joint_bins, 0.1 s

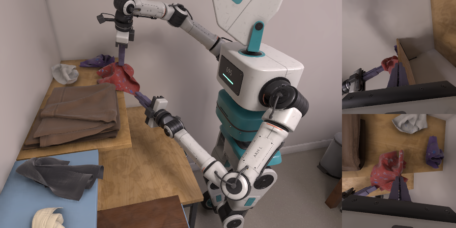R joints 125 18 -108 61 -77 106 42, 567 -220 1219, 13 -31 -94, -12 -95 29, 3. L joints 38 24 -58 105 -125 7 -115, 505 -129 1093, 45 -88 12, 30 2 -95, 2. Torso joints 402. Base. Camera 546 756 1575, -18 -81 -55, -98 20 3

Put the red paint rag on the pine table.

133 130 122 135 136 124 139 5 116 122 143 137 119 147 138 0 128 128 128 128
